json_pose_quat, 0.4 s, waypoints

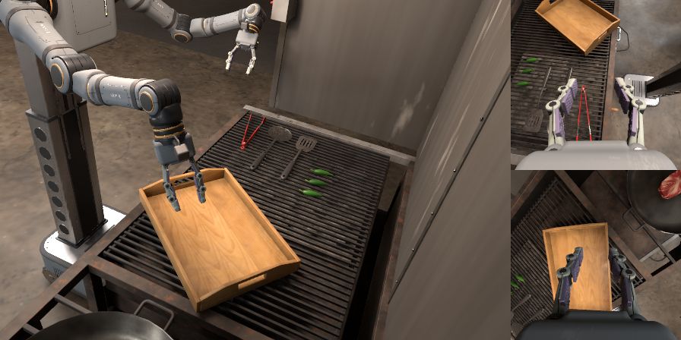R 739 -416 285, 38 -14 -91, -66 -74 -16, 46. L 526 282 300, 10 -72 -68, -99 -14 0, 66. Camera 1083 -987 869, -26 76 -59, 91 40 11
{"right": {"position": [0.739, -0.416, 0.285], "rotation": [0.008, -0.908, 0.364, -0.206], "gripper": 0.046}, "left": {"position": [0.526, 0.282, 0.300], "rotation": [0.261, 0.693, -0.601, 0.300], "gripper": 0.066}}

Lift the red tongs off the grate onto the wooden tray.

{"right": {"position": [0.743, -0.430, 0.288], "rotation": [0.018, -0.923, 0.319, -0.215]}, "left": {"position": [0.526, 0.283, 0.299], "rotation": [0.262, 0.693, -0.600, 0.302]}}
